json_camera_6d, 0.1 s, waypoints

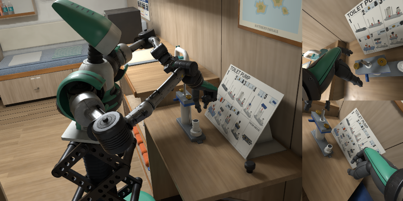R 198 27 1096, 10 90 42, 71 -36 60, 10, tips 15 29 124, 15 65 125, 7 43 74, -10 40 66, -22 39 59. L 150 -76 1410, 10 91 41, -82 31 -47, 96, tips 15 12 123, 23 -105 124, 6 -105 125, -10 -40 66, -22 -39 59. Base. Camera 1550, -10 -90 -42
{"right": {"position": [0.198, 0.027, 1.096], "rotation": [-0.695, -0.240, 0.678, 0.712, -0.356, 0.605], "gripper": 0.010, "thumb": [0.015, 0.029, 0.124], "index": [0.015, 0.065, 0.125], "middle": [0.007, 0.043, 0.074], "ring": [-0.010, 0.040, 0.066], "little": [-0.022, 0.039, 0.059]}, "left": {"position": [0.150, -0.076, 1.410], "rotation": [0.556, 0.293, -0.778, -0.825, 0.308, -0.474], "gripper": 0.096, "thumb": [0.015, 0.012, 0.123], "index": [0.023, -0.105, 0.124], "middle": [0.006, -0.105, 0.125], "ring": [-0.010, -0.040, 0.066], "little": [-0.022, -0.039, 0.059]}, "base": [0.000, 0.000, 0.000]}

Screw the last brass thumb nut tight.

{"right": {"position": [0.198, 0.027, 1.097], "rotation": [-0.695, -0.240, 0.678, 0.712, -0.356, 0.605], "gripper": 0.010, "thumb": [0.015, 0.029, 0.124], "index": [0.015, 0.065, 0.125], "middle": [0.006, 0.043, 0.073], "ring": [-0.010, 0.040, 0.066], "little": [-0.022, 0.039, 0.059]}, "left": {"position": [0.150, -0.075, 1.410], "rotation": [0.581, 0.283, -0.763, -0.808, 0.317, -0.498], "gripper": 0.090, "thumb": [0.015, 0.004, 0.124], "index": [0.023, -0.095, 0.125], "middle": [0.006, -0.095, 0.125], "ring": [-0.010, -0.040, 0.066], "little": [-0.021, -0.039, 0.058]}, "base": [0.000, 0.000, -0.001]}
